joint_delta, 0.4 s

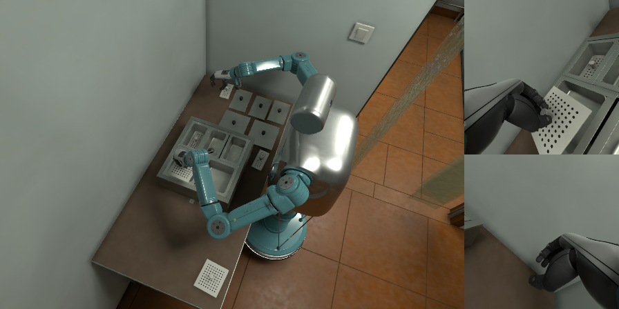R joints 68 64 -68 104 41 -53 51, 580 -335 208, 21 0 -98, 98 0 21, 29, tips 15 25 125, 21 69 126, 4 68 125. L joints 56 39 -47 108 43 -81 34, 537 179 201, 0 0 -100, -96 27 0, 9, tips 15 -36 124, 22 -61 125, 4 -59 125. Torso joints 334. Base. Camera 171 756 1426, 13 -50 -86, -93 -35 7

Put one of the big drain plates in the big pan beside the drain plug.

R499500500500500501500501t500499500i500500500m500500500 L499429464448439517521491t501489496i499508497m500503498 B500500500
